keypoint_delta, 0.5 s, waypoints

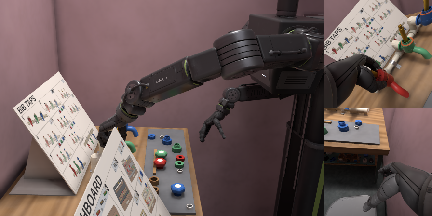R 231 595 1328, 8 84 -53, -88 31 36, 81, tips 13 -10 103, 18 89 104, 3 90 105, -11 90 102, -24 88 86. L -133 447 922, 2 100 -1, 94 -2 -33, 28, tips 14 -19 104, 20 -59 105, 5 -60 104, -8 -35 48, -18 -34 43. Camera 570, 1 33 94, 100 -3 0

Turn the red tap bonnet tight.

R500500500 L501499500457501484531499516t500471490i498515495m500511496r499499499l500499500
